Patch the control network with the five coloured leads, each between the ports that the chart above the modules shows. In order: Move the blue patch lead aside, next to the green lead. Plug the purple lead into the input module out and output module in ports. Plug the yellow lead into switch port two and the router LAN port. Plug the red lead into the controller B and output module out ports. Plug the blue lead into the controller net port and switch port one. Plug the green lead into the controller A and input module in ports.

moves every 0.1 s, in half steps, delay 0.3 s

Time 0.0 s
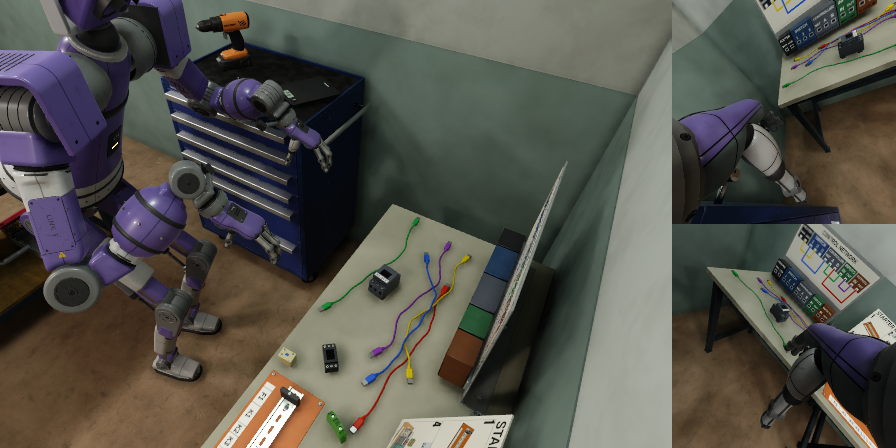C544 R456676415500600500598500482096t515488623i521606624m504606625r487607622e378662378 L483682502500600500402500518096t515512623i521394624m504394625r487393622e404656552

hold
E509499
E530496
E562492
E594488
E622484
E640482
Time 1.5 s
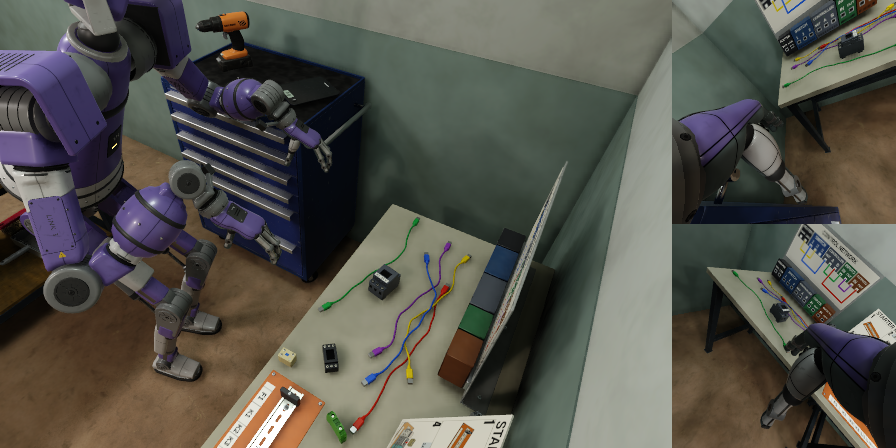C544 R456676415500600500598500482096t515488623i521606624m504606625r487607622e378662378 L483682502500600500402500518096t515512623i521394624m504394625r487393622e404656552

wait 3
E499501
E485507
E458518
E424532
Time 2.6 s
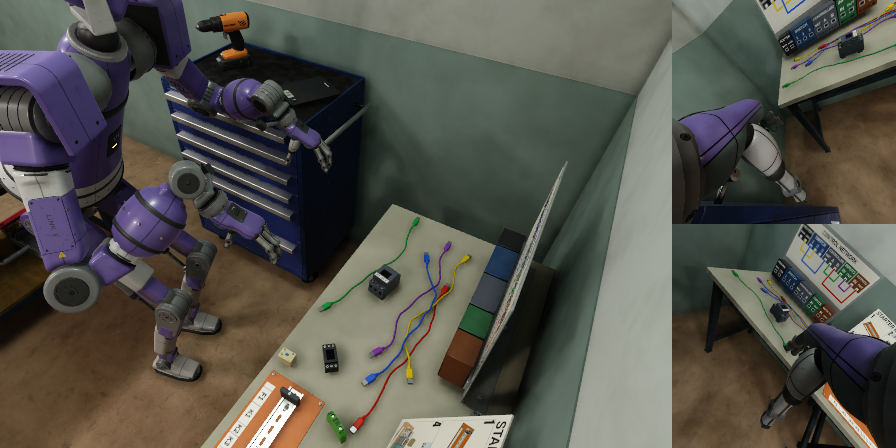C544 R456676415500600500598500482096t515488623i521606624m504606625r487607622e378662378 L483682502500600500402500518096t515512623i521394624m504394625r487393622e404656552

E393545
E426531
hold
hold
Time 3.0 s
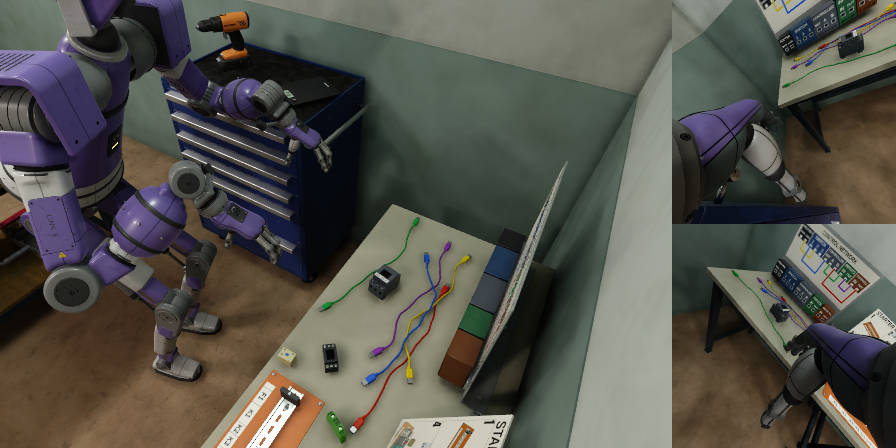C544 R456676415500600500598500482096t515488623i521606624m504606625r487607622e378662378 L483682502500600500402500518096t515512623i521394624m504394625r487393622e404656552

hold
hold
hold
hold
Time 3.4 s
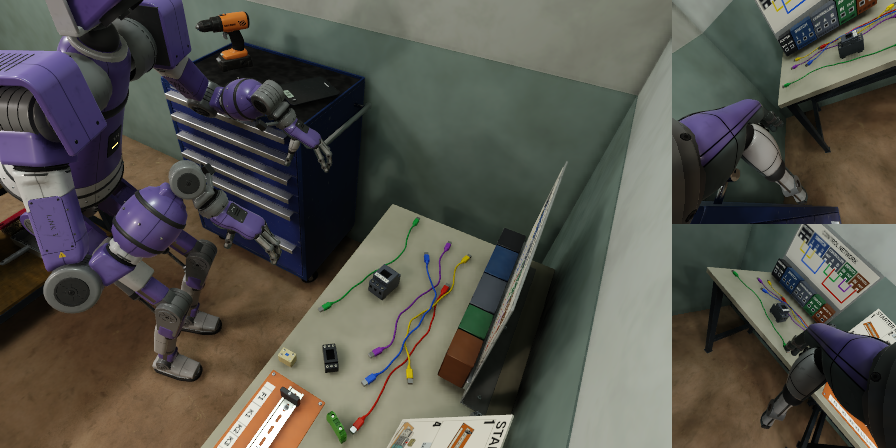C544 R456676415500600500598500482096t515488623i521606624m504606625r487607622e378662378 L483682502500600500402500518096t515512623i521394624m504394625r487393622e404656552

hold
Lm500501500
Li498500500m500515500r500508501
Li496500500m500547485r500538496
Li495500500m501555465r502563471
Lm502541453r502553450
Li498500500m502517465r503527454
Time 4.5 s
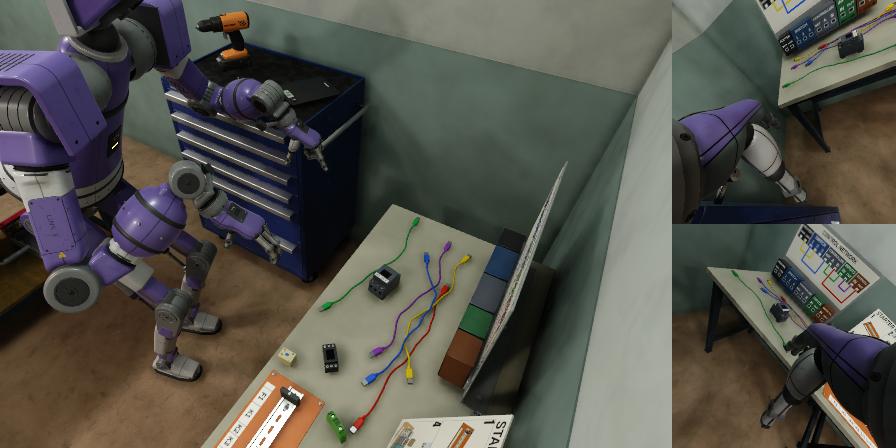C544 R456676415500600500598500482096t515488623i521606624m504606625r487607622e378662378 L483682502500600500402500518071t515512623i516396624m506455580r490460577e404656552

Ri498500500m500485500r500492501
Ri496500500m500453485r500462496
Ri495500500m501445465r502437471
Rm502459453r502447450
Ri498500500m502483465r503474454
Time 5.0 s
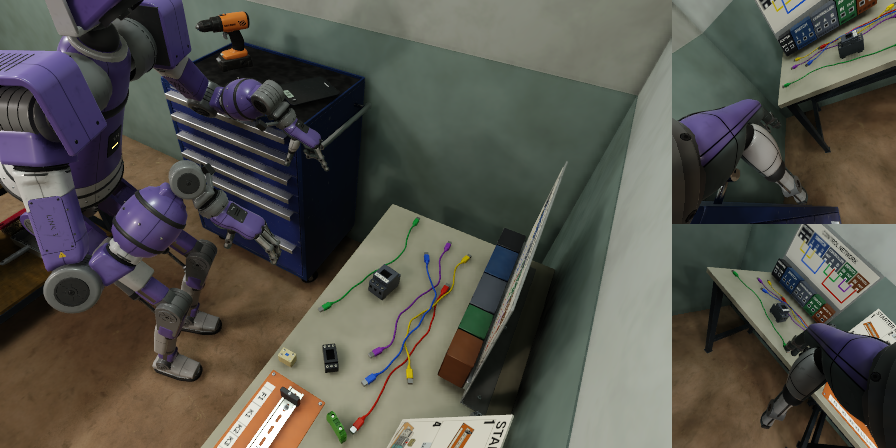C544 R456676415500600500598500482096t515488623i521606624m504605625r487606622e378662378 L483682502500600500402500518072t515512623i515394624m506456574r490460566e404656552

Rr501496473
Rm501499495
Rr500500496
R500496500m500500499 L500496500
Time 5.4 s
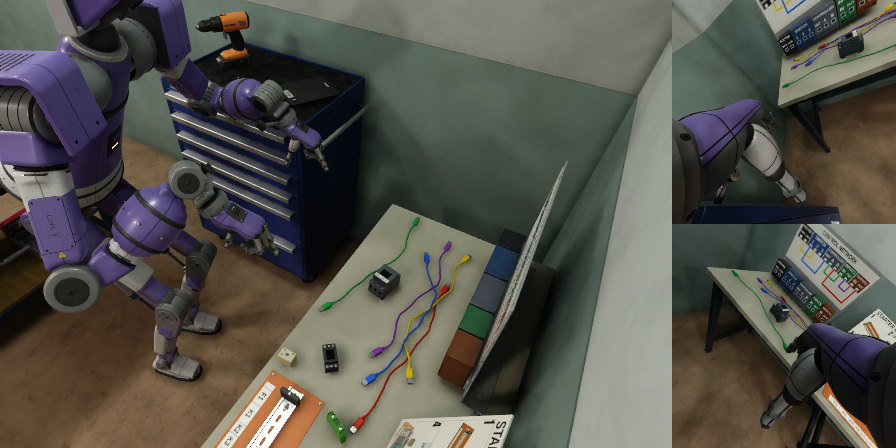C544 R456676415500600500598500482072t515488623i516604624m506545580r490540577e378662378 L483682502500600500402500518072t515512623i515394624m506456574r490460566e404656552

R502482500r500500499e495494517 L502482500e499488496
R502466500500500498500e491482528 L502466500500500498500e499472494
R502452500e493470528 L502452500e499460496
R502444500e499466527 L502444500e504458497
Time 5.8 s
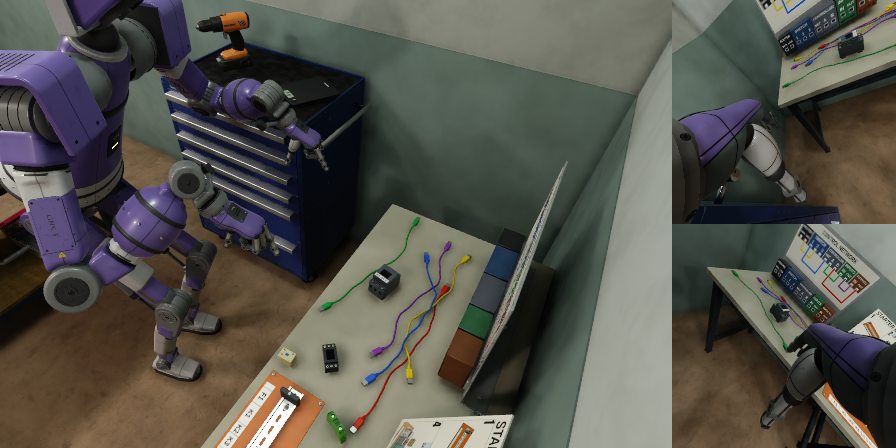C544 R456676415500600500598500482072t515488623i515605624m506544575r490540567e378662378 L483681502500600500402500518072t515512623i515394624m506456574r490460566e404656552

R500446500e498464523 L502446500500500500500e503456495
R500456500500500500500e493460516 L500454500e497458496
R500458500e492458514 L500458500e495456497
R500460500e492458514 L500460500500500500500e495456497
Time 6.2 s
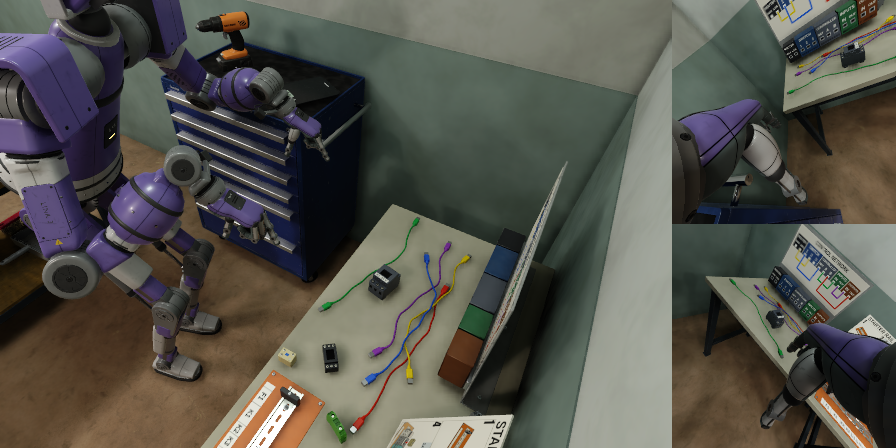C544 R456667415501600500598499482072t515488623i515605624m506544574r490540566e378657384 L484673501501600500402501518072t515512623i515394624m506456574r490460566e404649551

R500458500e491456516 L500456500e495454495
R500460500e487456517 L498462500e491454496
R498472500e481458518 L496474501e489456494
R496486501500500502500e477464519 L496486501500500502500e486464492
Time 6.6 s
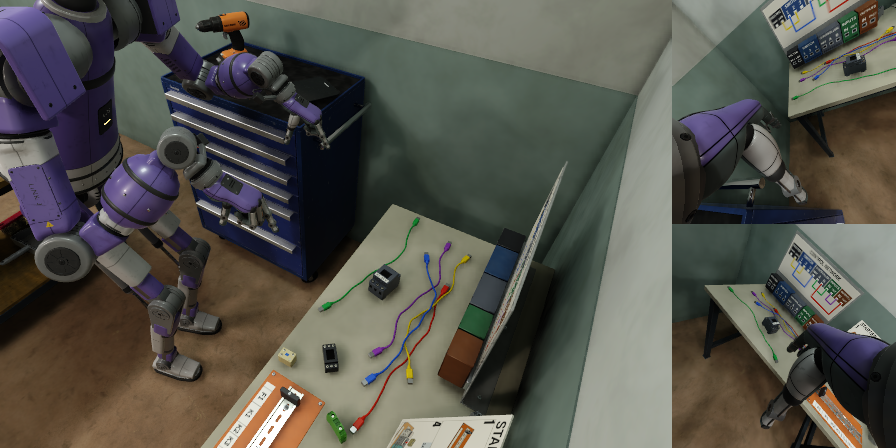C544 R456656415501600500598499482072t515488623i515606624m506544574r490540566e377648387 L484661502501600500402501518072t515512623i515394624m506456574r490460566e404639550

R496500501e483482515 L496500501
Re494500509 L498506500500500502500
hold
hold
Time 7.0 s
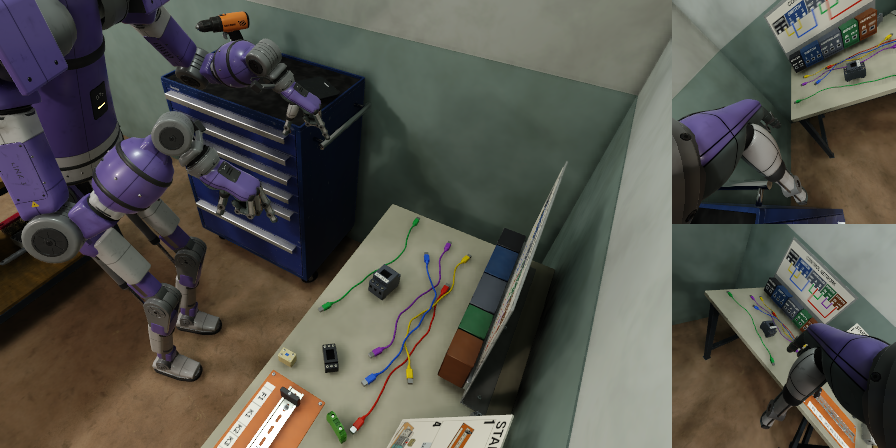C544 R456649415501600500598499482072t515488623i515606624m506544574r490540566e373639391 L484654502501600500402501518072t515512623i515394624m506456574r490460566e402630549

hold
B501500499
B507502496
L500500500 B516504491
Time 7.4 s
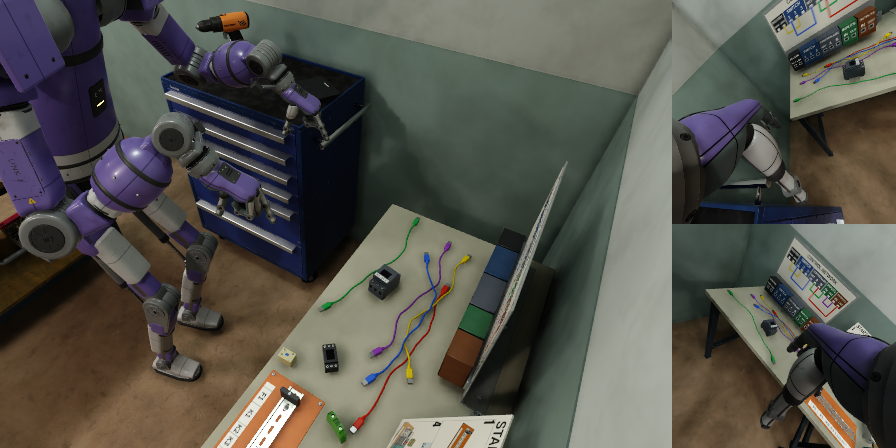C544 R456650415500600500598500482072t515488623i515606624m506544574r490540566e372639392 L483655502500600500402500518072t515512623i515394624m506456574r490460566e401630548

B526506485
B536508480
B544510476
B552512471
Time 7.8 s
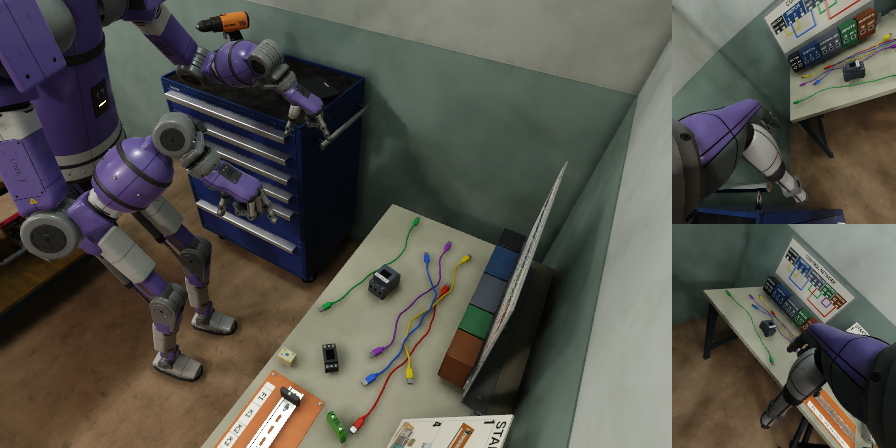C544 R457650414501600500598500481072t515488623i515606624m506544574r490540566e374639392 L485655501500600500402500519072t515512623i515394624m506456574r490460566e405630548

B558513467
B562513465
B565513463
B566514463
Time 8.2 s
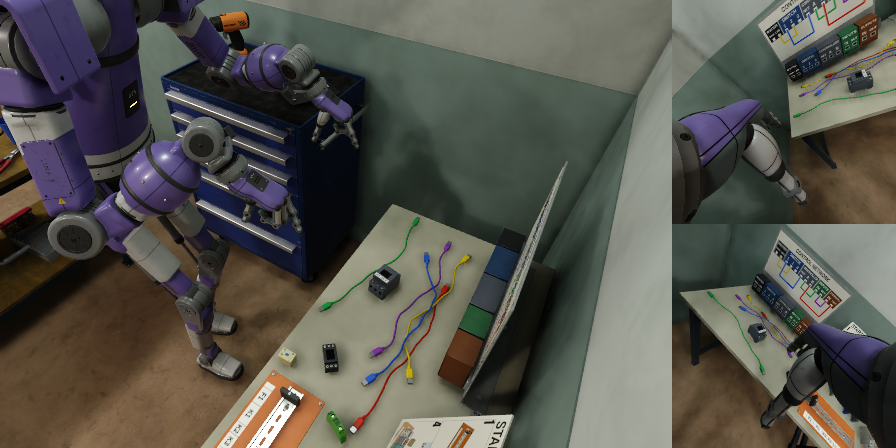C544 R473650408501600500596500474072t515488623i515606624m506544574r490540566e388639392 L507655492500600500404500527072t515512623i515394624m506456574r490460566e430630545

B566514462
B563514464
B562513465
B557512468
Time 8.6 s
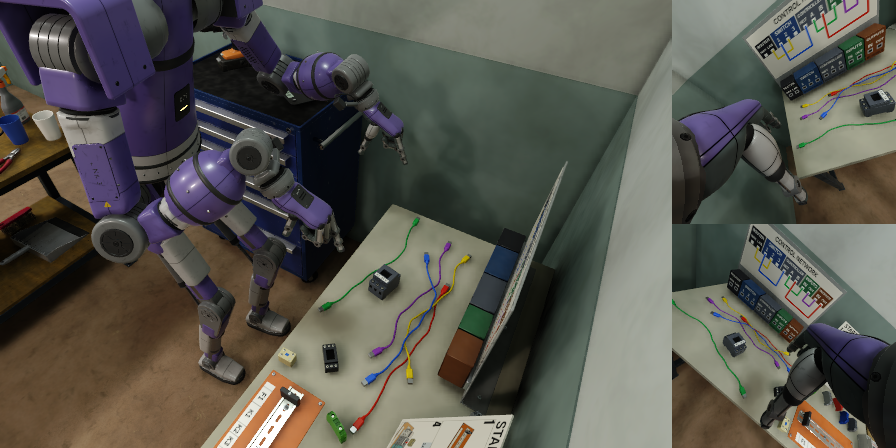C544 R495650396500600500593500463072t515488623i515606624m506544574r490540566e408639390 L538655476500600500407500537072t515512623i515394624m506456574r490460566e467630537

B549511472
B542509476
B534508481
B525506486
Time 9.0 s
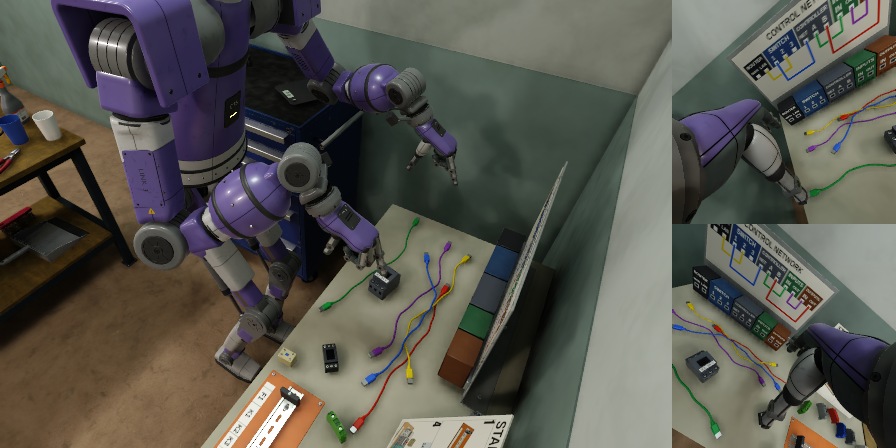C544 R515650383500600500589500454072t515488623i515606624m506544574r490540566e428639386 L567656457500600500412500547072t515512623i515394624m506456574r490460566e502630526

B515503492
hold
hold
hold
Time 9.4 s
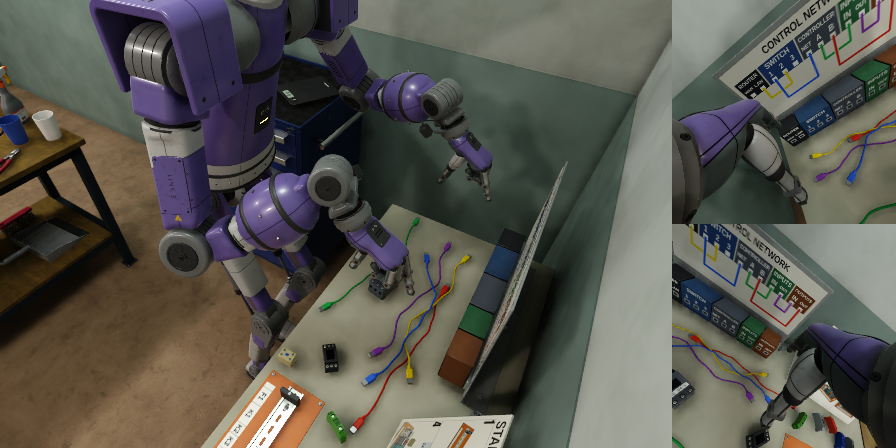C544 R525650375500600500586500449072t515488623i515606624m506544574r490540566e439639383 L581656446500600500414500552072t515512623i515394624m506456574r490460566e521630518

hold
hold
hold
hold
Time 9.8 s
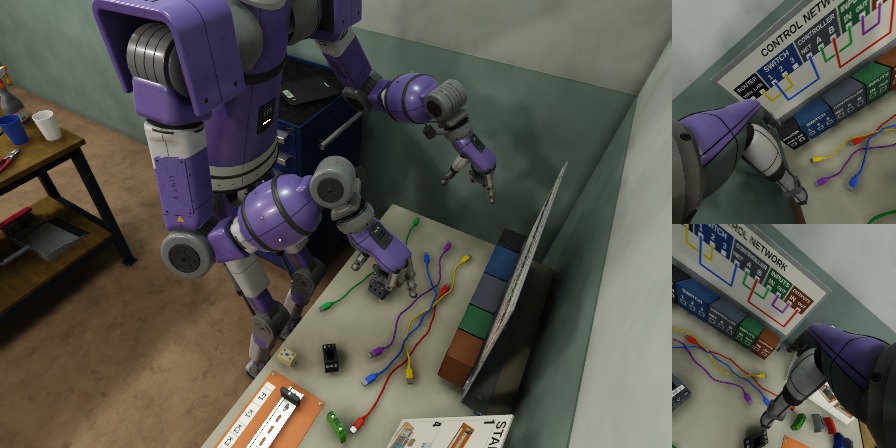C544 R526650373500600500585500448072t515488623i515606624m506544574r490540566e440639382 L582655444500600500415500552072t515512623i515394624m506456574r490460566e523630517

R500502500 L498502501
R500510496497504502500t500506501i500495501 L496508498504496500500t500494502i500505502
R498520489493506507500t500511501i500489501 L491518494510492496500t500489502i500511502
R498536482487510513500t500512501i500488501 L484532489517488494500t500489501i500511501
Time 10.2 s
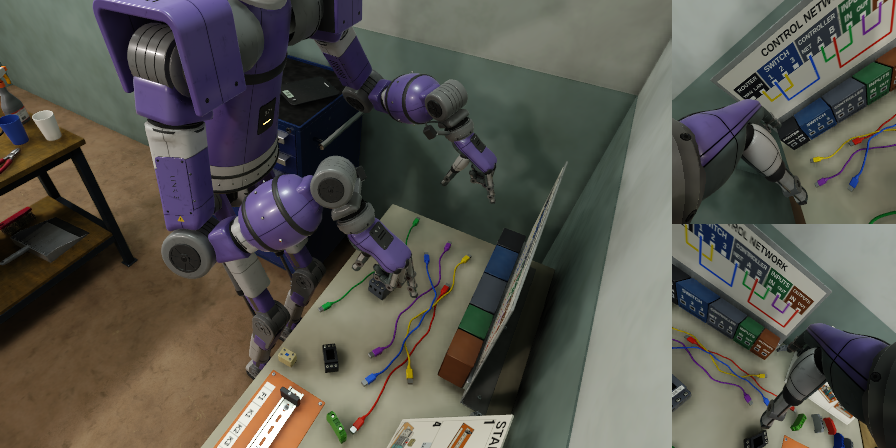C544 R526650373500600500585500448072t515488623i515606624m506544574r490540566e440639382 L582655444500600500415500552072t515512623i515394624m506456574r490460566e523630517

R499548475484516517500t500513500i500487500 L476542487522484494500t500489500i500512500
R499558472481520519500t500512500i500487500 L472548485525482492500t500491499i500510499
R498564471478520521500t500513500i500487500 L471554483529480489500t500490500i500512500
R497566469476520522500t500513500i500487500 L472556482529478489500t500488500i500512500
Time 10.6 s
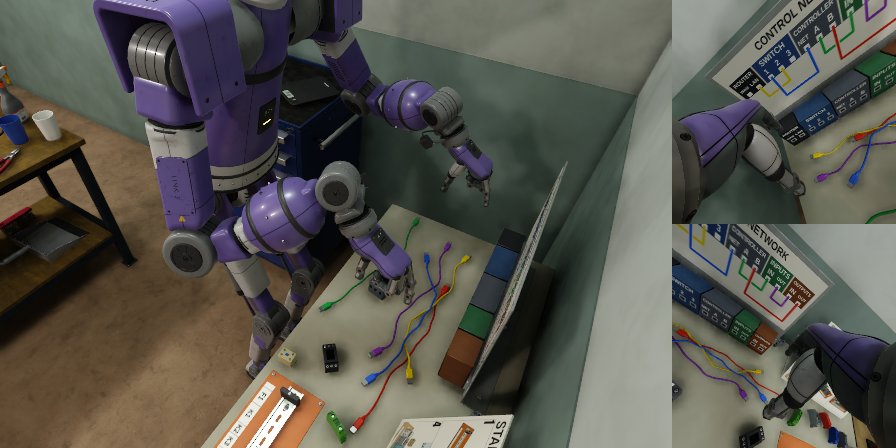C544 R526653371497600496584501445059t515496624i516597625m506544574r490540566e440639383 L581658444502600505413499549059t515504625i515403626m506456574r490460566e521632514

R499566468478520521500t500512500i500488500 L471556483529478489500t500488500i500512500
R499566468478520521500t500510500i500488500 L471556483530478491500t500490500i500512500
R500566469478520521500t500508500i500490500 L472558482530478491500t500491500i500512500
R498576471479520520500t500509500i500496500 L473566483527480490500t500491500i500504500
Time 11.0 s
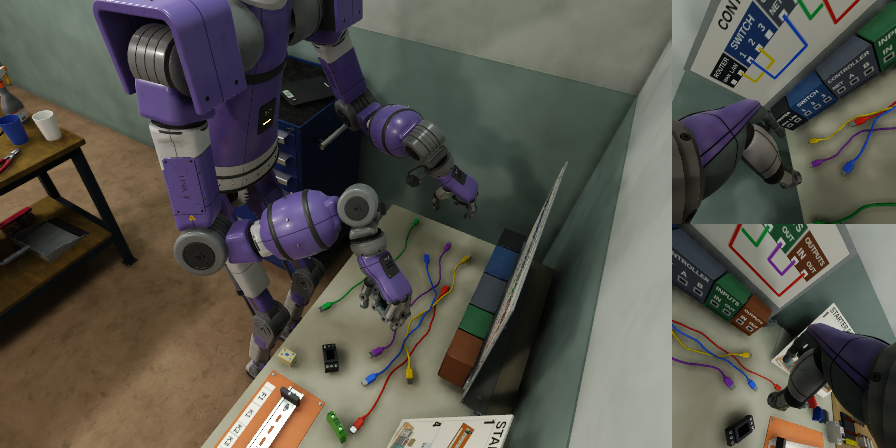C544 R524668364478596482573504432033t515513624i515579625m506544574r490540566e444640385 L575671441506596527406496533037t515490625i516419625m506456574r490460566e517637503

R499584472480516517500t500503500i500497500e542496507 L474576485525482492500t500490500i500505500
R497586480486510511500t500504500 L480580491519488493500t500493498i500509498m500500499r500500499
R498580489493506507500t500503499i500495499 L490578495511492495500t500499500i500502500m499500500r500500499
R499560498t501512497i501487497m500500497r500501498 L496560498t500497499i500502499m500500501
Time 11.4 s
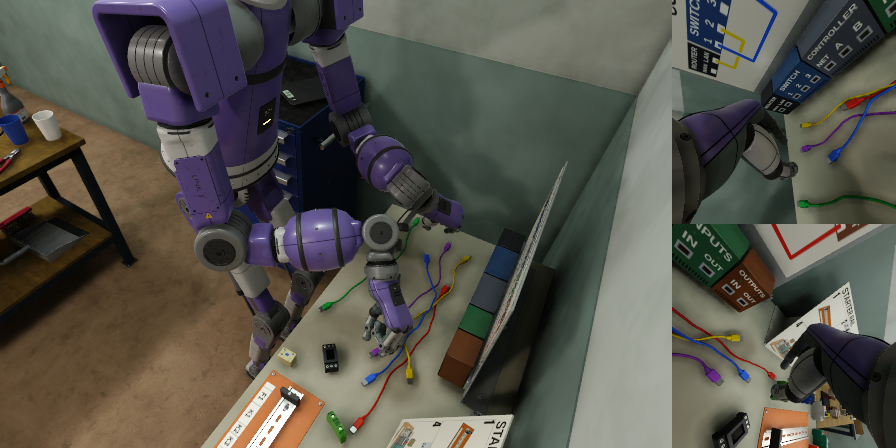C544 R524683357460587471561502421015t515525624i516566625m506544574r490540566e452640388 L568684438506587548401498516018t515478625i516433625m506456574r490460566e513640489

R500542500t500503499i500498499m499500500r500501500 L498542501t501486496i502512496m500500498r500500498
R500522500t501508498i501494498m500500499r500500498 L498522501t500500501i499499500m501500500r500500501
Rt499495502i499507502m500500502r500499501 Lt500497500i500502500m500500499r500500501
Lt499507502i498492503m500500501
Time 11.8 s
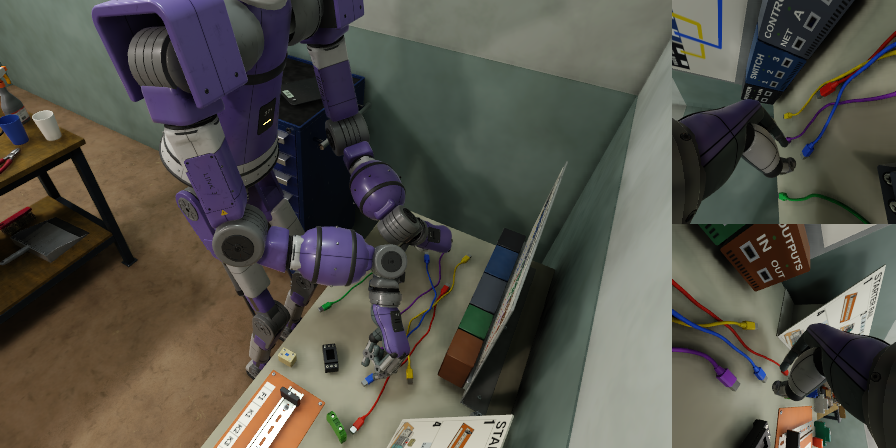C544 R523699354452582468556500417006t516531623i516560624m506544573r490540566e459639390 L566699437505582558400500509010t515472624i516437625m506456574r490460565e510640479

hold
L500502500
R501508502 L499510498
R505518504 L501518497i500499500
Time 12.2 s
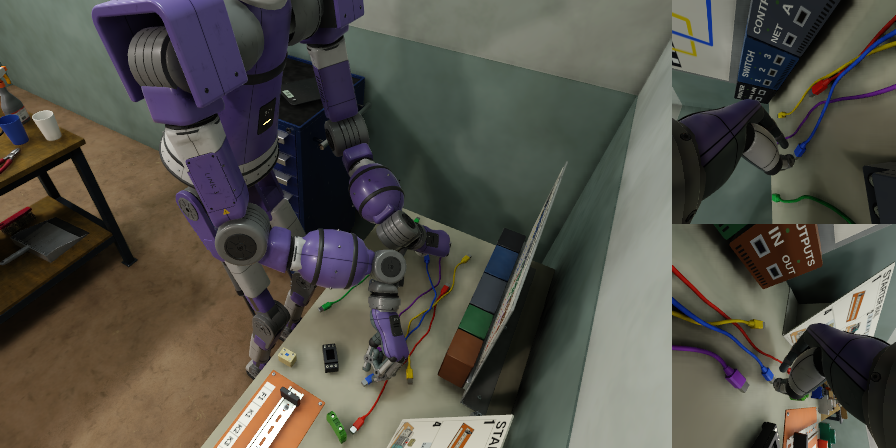C544 R523702354453582468556500417006t515532624i516562625m506544574r490540565e460639390 L565702437505582557400500509004t515467624i516440624m506456573r490460566e510640478

R505520504 L501520497
R502518503 L501520497
R501516502 L501518497
R500514500 L499514498
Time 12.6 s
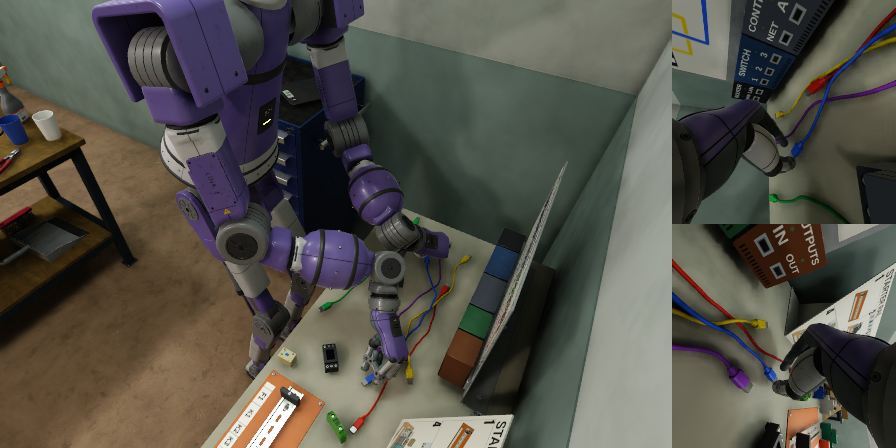C544 R523704354453582468556500417009t515529625i515564625m506544575r490540566e461639390 L565704437505582557400500509009t515471624i515436626m506456574r490460566e510640478

R500510500 L500508500
hold
Ri500501500
Ri500502500
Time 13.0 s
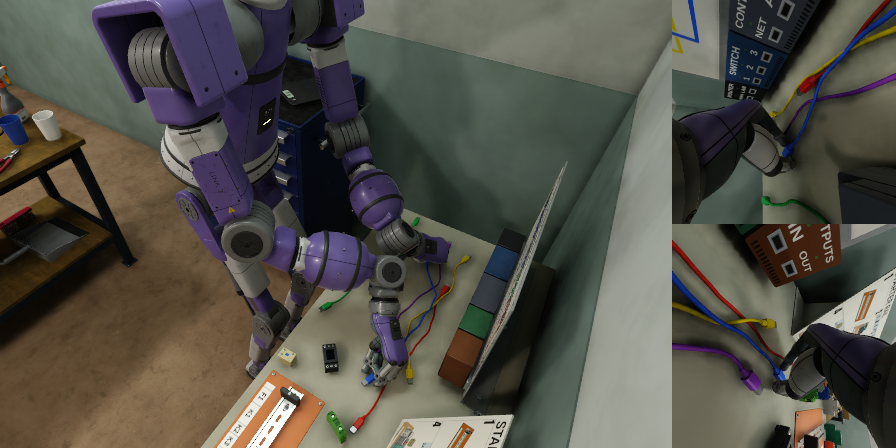C544 R524708354453582468556500417009t515529625i515564625m506544575r490540566e463638391 L566708436505582557400500509010t515471624i515436626m506456574r490460566e510639475

R500502500t501504500i500498500 Lt501497500i501503500
R501500502t501506500i501496501 L500502500t501495500i501505500
R503498501t501506500 L500500500i501506500
Rt501506500i501493500 Lt500496500i501507500
Rt500505500i501491499 L499500503t500496500i501507499
Rt500503499i500494498 Lt499500500i501503499
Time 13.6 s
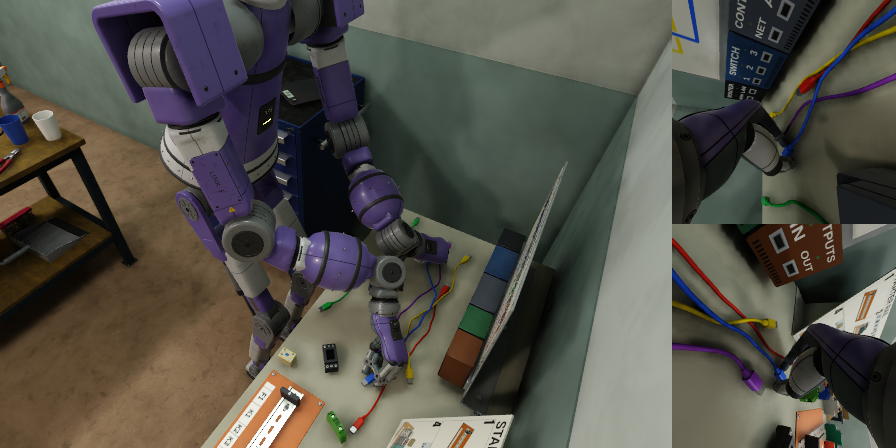C544 R524708354453582468556500417006t515532625i515563626m506544575r490540566e463638391 L566708436506582557400500509007t515469624i515437626m506456574r490460566e510639475

Rt501508497i502489496m500500498r500501499 Lt500495498i501507497r500500499
R500500500t502514495i503486495m500500497r500500497 L500500500t501490496i502511496m500500497r500500497
Rt501510496i501492497m500500497 Lt501493498i501507498
Rt501508498i501493498m500500497r500500497 Lm500500497r500500497
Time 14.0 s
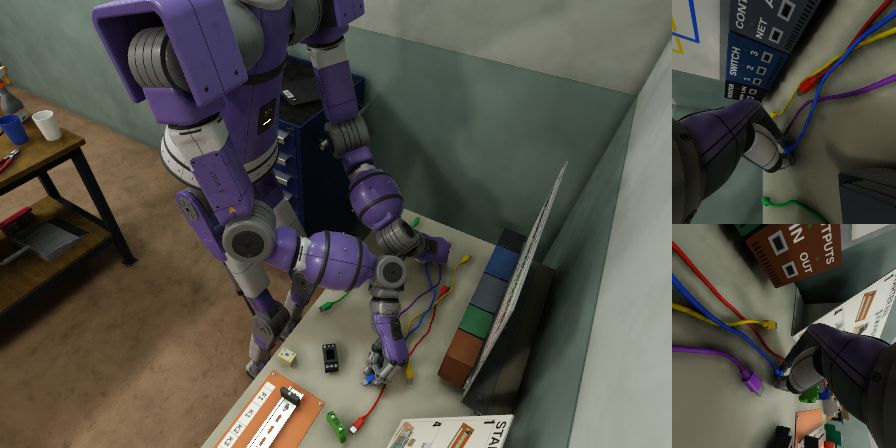C544 R524707355453582468556500417002t515535625i515559627m506544575r490540566e463638391 L566707436505582557400500509003t515467625i516441626m506456574r490460566e510639476

R500498500m500500497r500500497 Lm500500497r500500497
R500492500t501507498m500500497 L500492500m500500497
R500484500m500500497r500501497 L500484500m500500497r500500497e507500507
R497468499500498500500 L499468503
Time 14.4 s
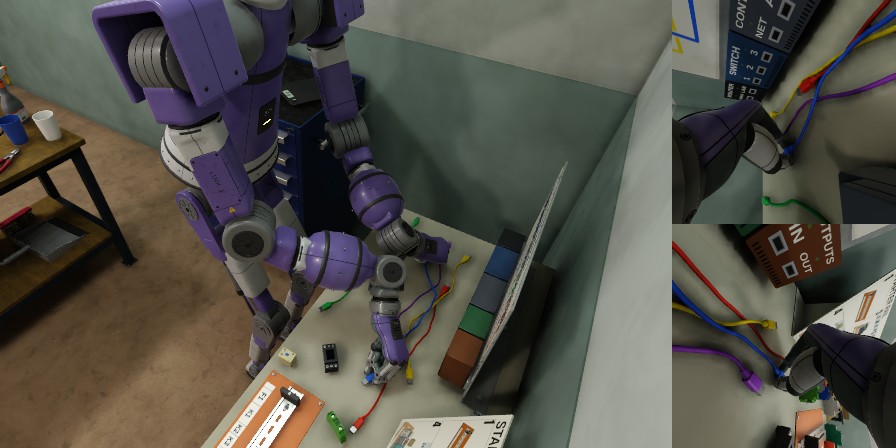C544 R524707355453582468556500417001t515535624i516559626m506544571r490540563e463638391 L566707436505582557400500509002t515466624i516442626m506456571r490460563e510639476

R496450500500496500500m500500497 L499450503500502500500m500500497r500499498
R489428505498490501500 L496428512500510500500
R483410510498482501500t501508497i501492497r500501499e447504474 L492410521500516500500t502493498r500499499
R471408525500476500500t501510497i501490497m500500498 L483408537502520499500t502491497i501508497m500499498r500499499
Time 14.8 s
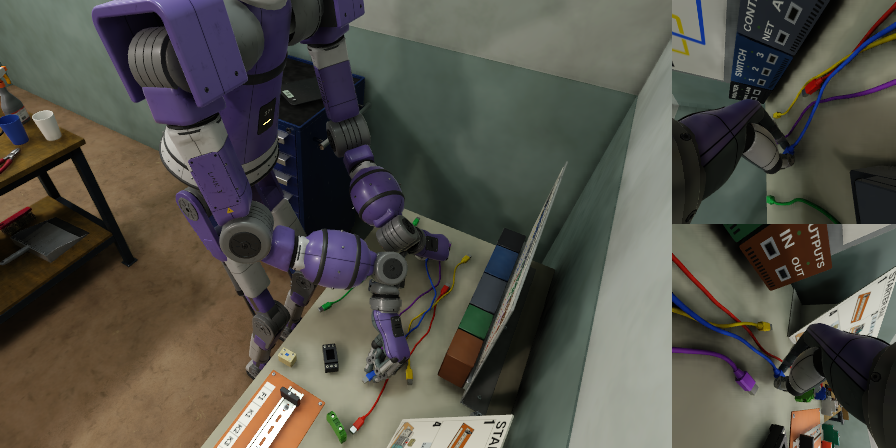C544 R524703355453582468557500418001t515535624i516559626m506544568r490541559e461639391 L566704436505582557400500510002t515466624i516442626m507456568r490460559e511640478

R459420540500476500500t501511496i501489496m500501498r500501498 L472420550502522499500t502490497i501510497r500499498
R444446562499478503500t502513496i502488496r500501498 L458446566501520502500t501489496i501511496m500499498e489492596
R433476579499480503500t502514495i502486495m500500499 L448474576501518502500t501487496i502512496r500499499e483486602
R434500583500482500500t502515495i502485495m500500499 L447498577503516501500t501486496i502514495e475480597
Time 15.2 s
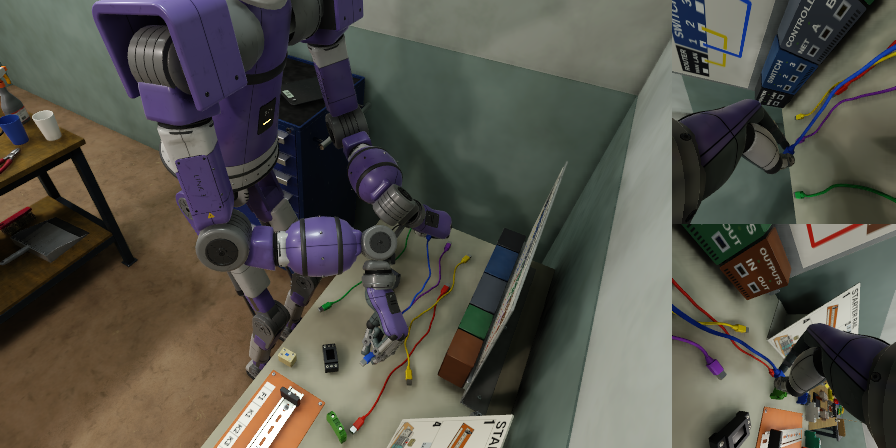C544 R521686357458582462567499425001t515535624i516559626m506544565r490542558e450640387 L564686440512582556402500520002t516466624i516442626m507456565r490458558e510640490

R436512579500486500500 L450512571502512499500e473474589
R451532561499490503500 L461532555500508500500t501489497i502512496m500500499r500500499
R469554540499494503500t502513496i502487495 L474554537501506502500t501493498i501507498
R482568520t502511497i502489496 L486568520t501494498i501506498m500501500r500500501
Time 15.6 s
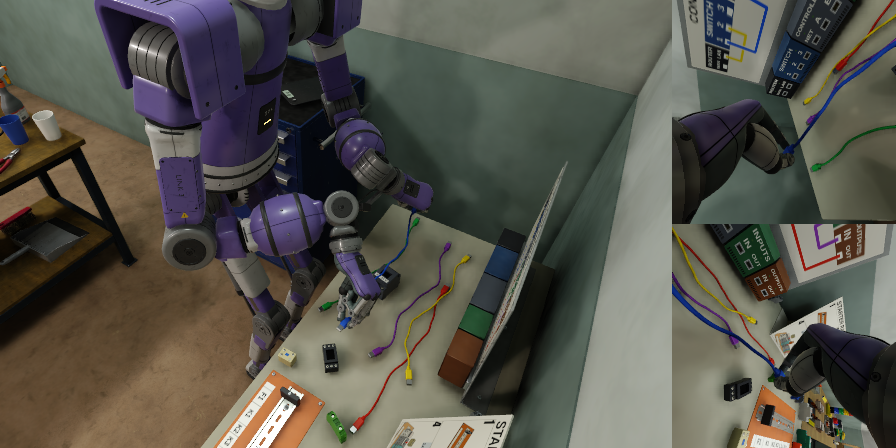C544 R508679372465582456578499437001t515536624i516559626m506545564r490543556e433640389 L554679456519582554406500534002t515465624i516443626m507455563r490457556e506637512

R492574510t501507498i501493498 L494572509m500501501
R496574505m500500501e507502503 L498574504m500501502r500501502
R498566504502498499500t501509497i501492497r500500501 L498568504t501492498i501508498
R499550503t501510497i502490497 L499550503t501491497i501509497m500499500r500500499
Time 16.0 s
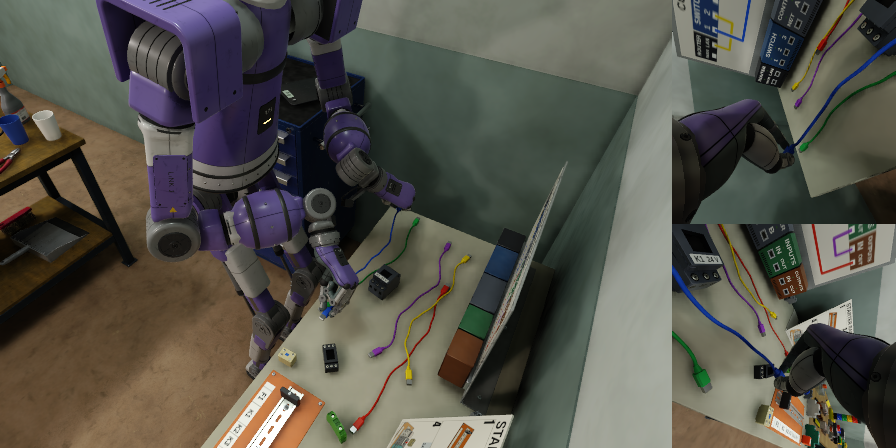C544 R500689382466582453581500441002t515535624i516558626m506545563r490543556e426640393 L548689465522582553408500539002t515466624i516442626m507455563r490457556e502634522

R499534503t501512496i502488496m500500499r499500500 L498532501t501489497i502511497
R498526501t501510497i502490497r500500499 L497526499t501491498i501509497m500499499
R500520500t501507498i501493498 L499520498t501494499i501506498
R500512500m500500501r500500501 L500512500m500501500r500500501
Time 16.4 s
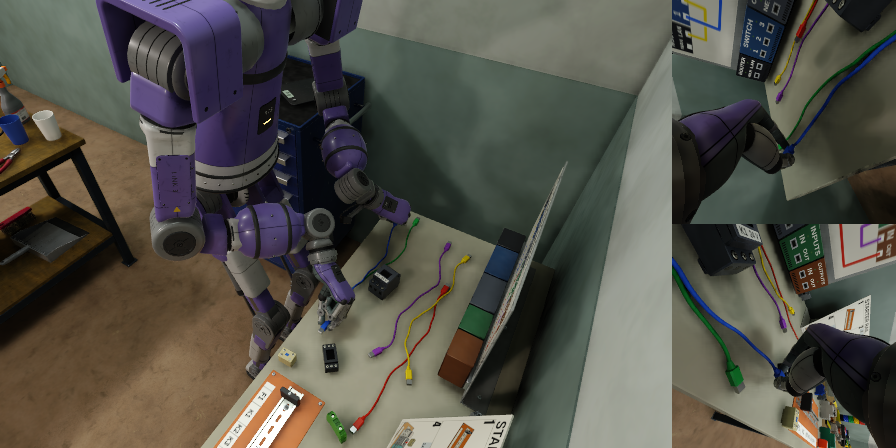C544 R499703383467582453581500442002t515536624i516559626m507545564r490543557e428640394 L547703465522582553408500538002t516466624i516442626m507456564r490458557e500636519

Lt501494498m500501501
Rm500499502
hold
Rt501505498i501494498 Lt501495499i501505499
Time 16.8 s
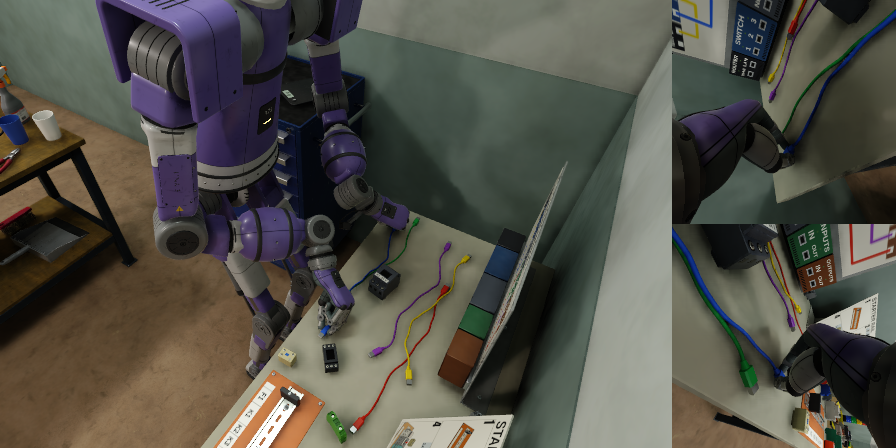C544 R499707383467582453581500442002t515536624i516559626m507545563r490543556e429641395 L547707465522582553408500538002t516466624i516442626m507455564r490457556e499636517

Rt500502500i500498500m500501499 Lt500498500i500502500
Rt500499500i500501500 Lt500501500i500499500
Rt500499500i500501500 Lt500501500
Rt500498500i500502500 Lt500502500i500498500
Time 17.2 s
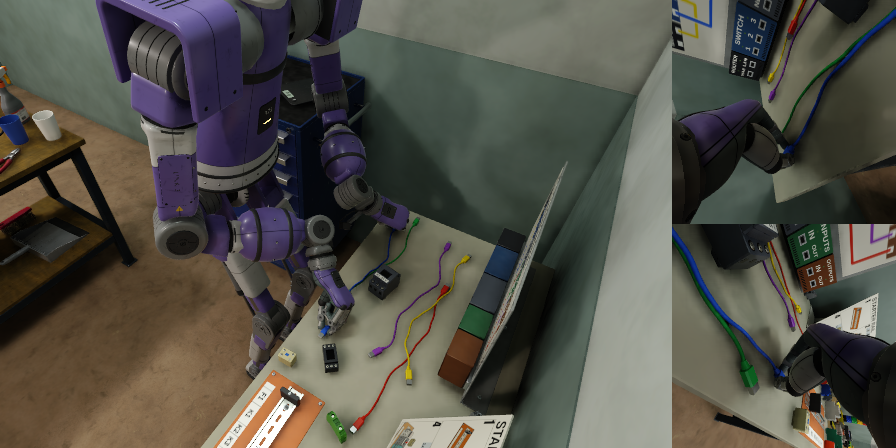C544 R499707383467582453581500442001t515535624i516559626m507544565r489543557e429641395 L547707465522582553408500538002t516466624i516442626m507456564r490457557e499636517

Rt500498500i500502500 Lt500502500i499497500
Rt500496500i499505500m500499502r500499501 Lt500504500i499495500m500500501r500501501
Ri499503499m500501503r500498504 Lt500503500m500499503r500502504
Rm500499506r500499505 Lt500501500i500497499m500500504r500502506
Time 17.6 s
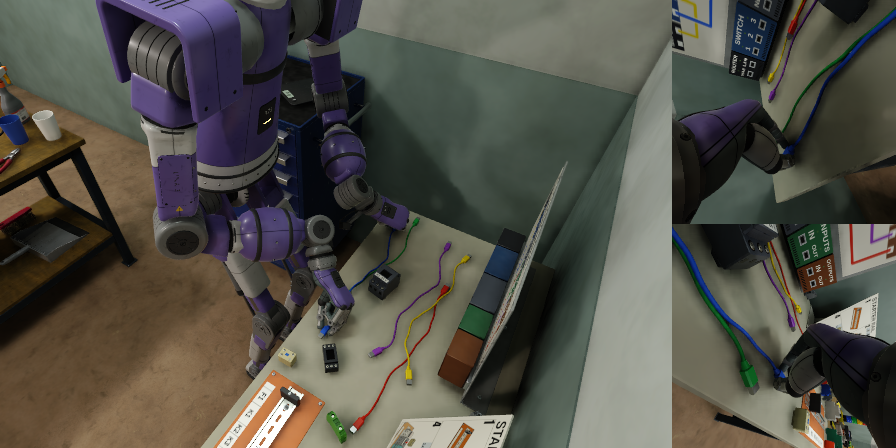C544 R499707383467582453581500442005t515533624i516561626m507545564r489543557e429641395 L547707465522582553408500538005t516468624i516440626m507456564r490457557e499636517

Rm500500504r500499505 Lm499500504r500501506
Rm500497505r501499505 Lm499501506r500500504
Rm500499504 Lm500502504r500500503
R500498500 L500498500m500501504
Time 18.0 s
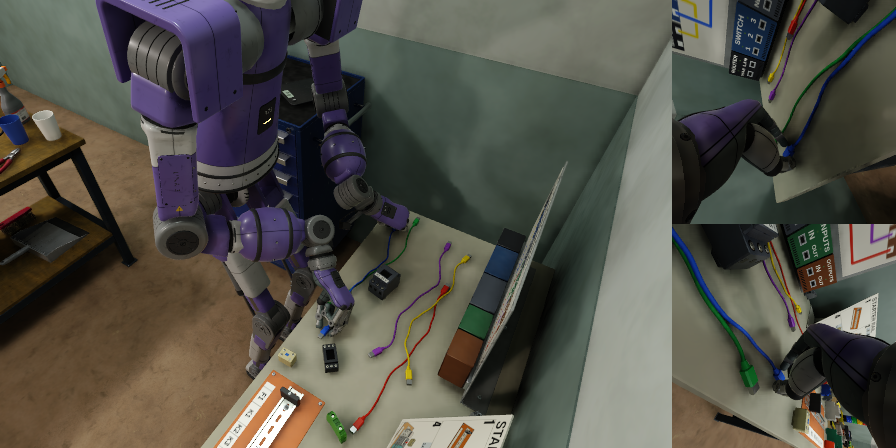C544 R499707383467582453581500442010t515530624i515565625m507545567r490541561e429641395 L547707465522582553408500538010t515471624i515436626m507455567r490459561e499636517

R500486500r500500501 L500486500i500501500m500500502e509498506
R501468497m499501502 L502472499
R506450491 L511456498
R517438485 L518444496
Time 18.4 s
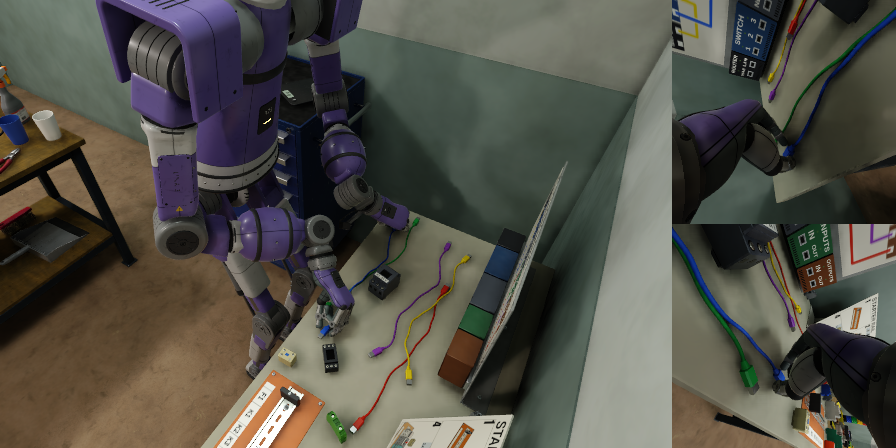C544 R499707383467582453581500442009t515530624i515565625m507543572r490540566e429641395 L547707465522582553408500538009t515471624i515435625m506457572r490459565e499636517

R531430474500504500500 L531432490500502500500
R547428466498508501500e539502483 L543430483
R571448463498514501500 L562444471502506499500
R589478462500520500500 L577466462502512499500
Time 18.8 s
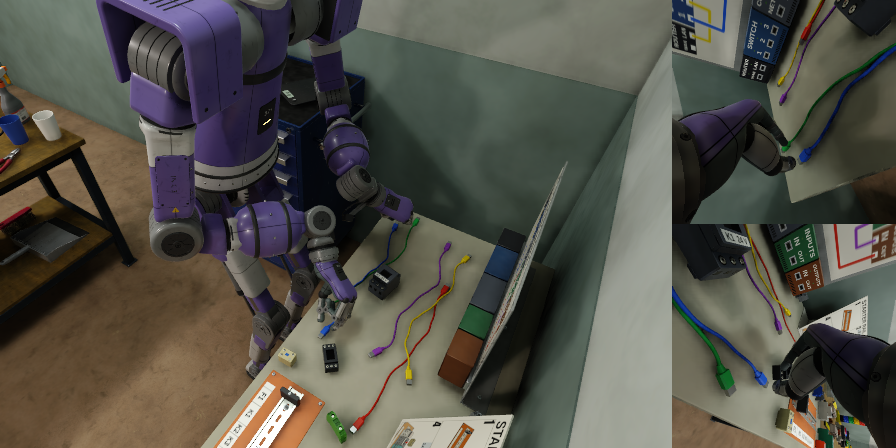C544 R500699382467582454581500442010t515530624i515565625m506544574r490540566e427640393 L549700465522582553408500538009t515471624i515435625m506457574r490460566e502635520

R595508463500522500500 L586488457500516500500e557498470
R586528468500520500500 L585502455500516500500e556496465
R558548481500514500500 L577520457499514498500e545498463
R531562490499508498500 L568534461497514499500
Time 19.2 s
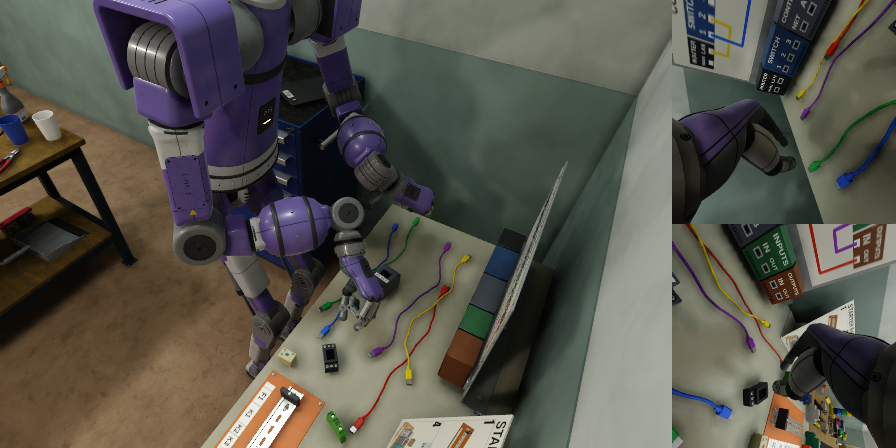C544 R515687374462582457575500434010t515530624i515565625m506544574r490540566e441641392 L562687459525582552410500543009t515471624i515435625m506457574r490460566e509635517

R511558495 L543552474498510501500
R502540499 L520560487
R500520500502500499500 L505552497499502498500
L500536500
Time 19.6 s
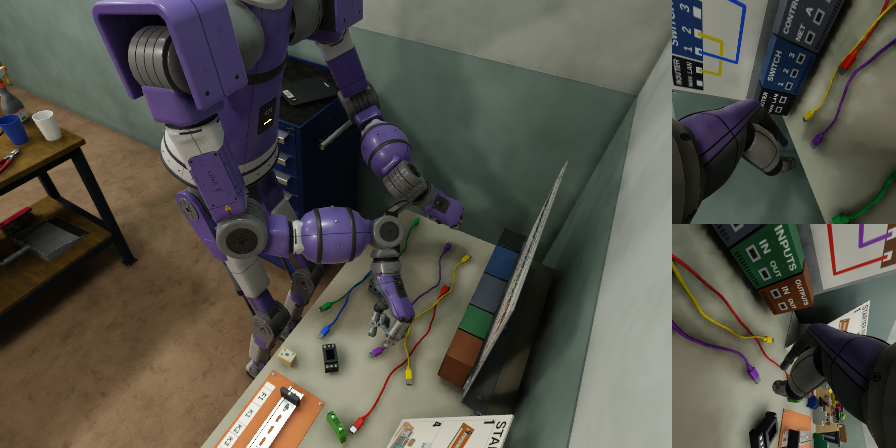C544 R528696369457581461567500426010t515530624i515565625m506544574r490540566e459640396 L579690450530582549415500553009t515471624i515435625m506457574r490460566e520634509

R500500500 L500518500
L500506500
hold
hold
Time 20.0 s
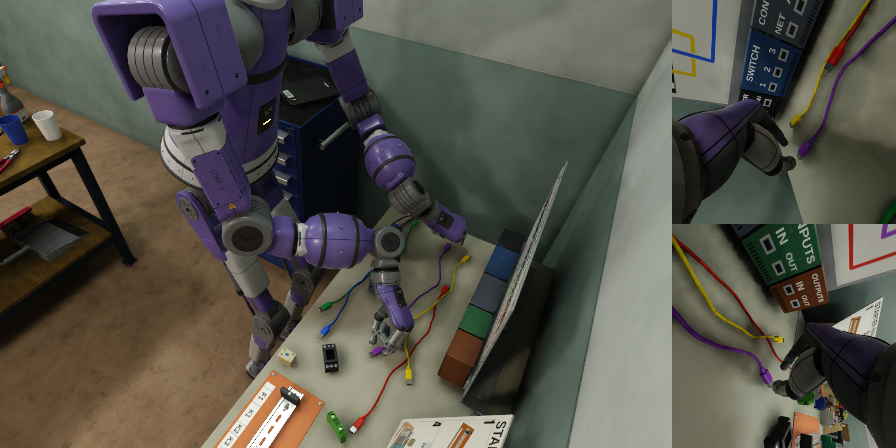C544 R529701369457582462567500425010t515530624i515565625m506544574r490540566e461639396 L582701448532582548416500555009t515471624i515435625m506457574r490460566e519636504

R501504502500504500500 L496510498500496500500
R501506502500508500500 L496518493500494500500
R502510503500512500500 L497518495500496500500
R502514503500514500500 L498518497
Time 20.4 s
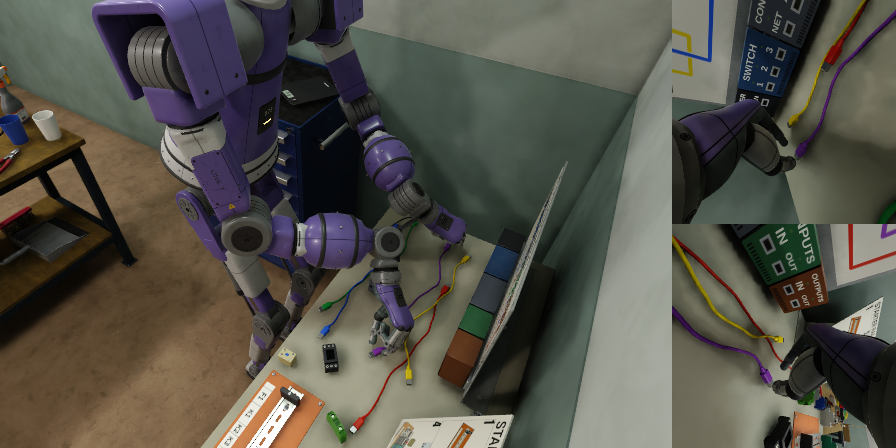C544 R528702369457582462566500425010t515530624i515565625m506544574r490540566e460639396 L582702448531582548416500554009t515471624i515435625m506457574r490460566e519636504

R502514503500510500500e522494501 L499516498500498500500
R501514502500506500500e517494494 L500514500
R500516500500504500500e513496494 L500508500
R500516500e511496495
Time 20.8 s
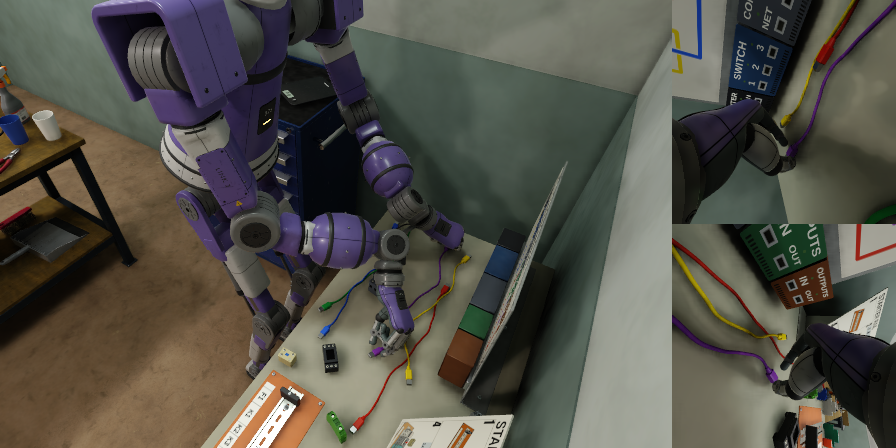C544 R529704370454582466560500420010t515530624i515565625m506544574r490540566e464639398 L581706447530582549415500552009t515471624i515435625m506457574r490460566e518637501

Re505498497
hold
hold
hold
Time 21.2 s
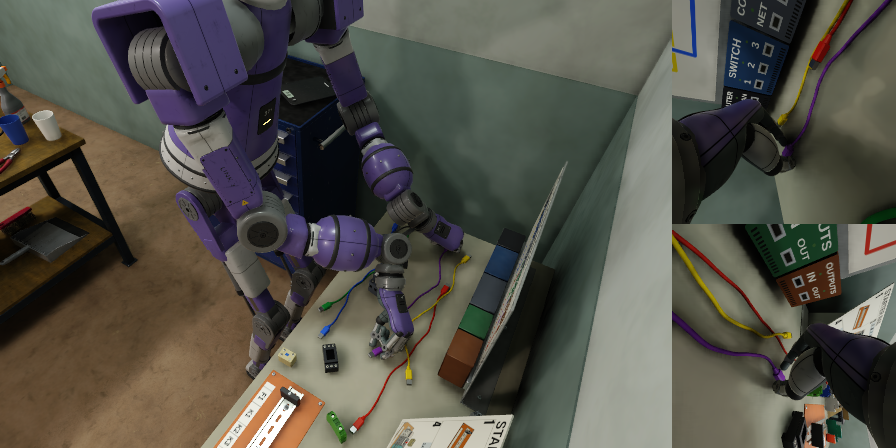C544 R529707370453582467558500418010t515530624i515565625m506544574r490540566e467638397 L581707447530582549414500551009t515471624i515435625m506457574r490460566e518637500

Rt500502500i500497500 Lt500497500i500502500
Rt500505500i500495500 L502500499t500495500i500504500
hold
Rt500504500i501495500 Lt499495500i500504500
Rt500504500i501495500 Lt499495500i500504500
Rt500502499i500498499 Lt500499500i500501500
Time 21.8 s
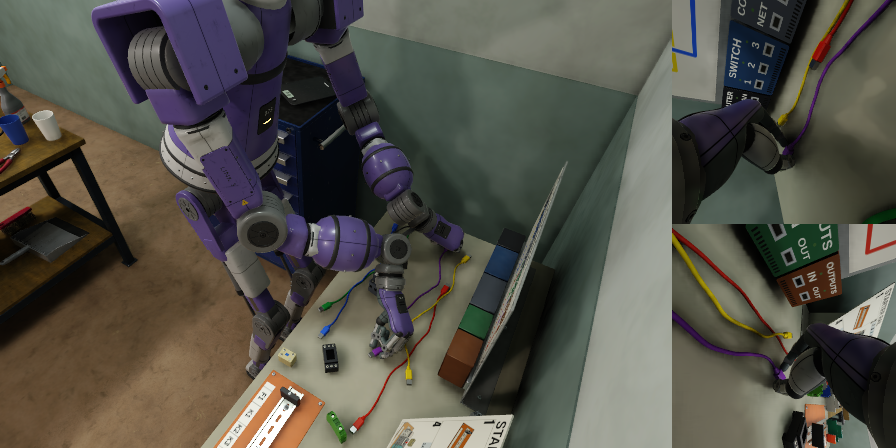C544 R529707370453582467558500418007t515531624i515563626m506544574r490540566e468637397 L581707447530582549414500551006t516468625i516437625m506457574r490460566e518637500

R500494500t501507497i501493497m500500498r500500498 L500494500t501495498i501505498r500500499
R501484502t501512495i502488495m500500497r500500497 L500484500t502490496i502510496m500500497r500500497
R501470502500498500500t501514495i502487495 L500468500500502500500t501486495i502513495
R502456499500492500500t501513496m500500497r500500497 L499454498500506500500m500500497r500500497
